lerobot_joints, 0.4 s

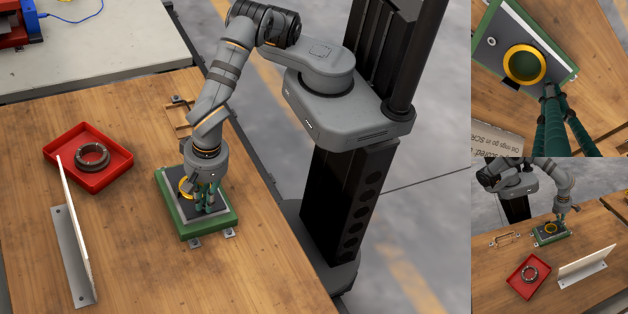R joints 50 -95 49 74 -18 67 121, 480 202 68, -1 0 -100, -100 8 0, 12. Torso joints 780. Base. Camera 820 1041 1209, -30 -61 -73, -92 38 6
{"j1.pos": 49.6, "j2.pos": -94.8, "j3.pos": 48.8, "j4.pos": 74.2, "j5.pos": -18.3, "j6.pos": 67.2, "j7.pos": 121.1, "grip.pos": 10, "t1.pos": 780.3, "forward.pos": 0.0, "left.pos": 0.0, "turn_left.pos": 0.0}

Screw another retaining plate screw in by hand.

{"j1.pos": 53.4, "j2.pos": -98.4, "j3.pos": 51.3, "j4.pos": 69.1, "j5.pos": -19.4, "j6.pos": 70.6, "j7.pos": 159.4, "grip.pos": 22, "t1.pos": 780.9, "forward.pos": 0.1, "left.pos": 0.0, "turn_left.pos": 0.0}
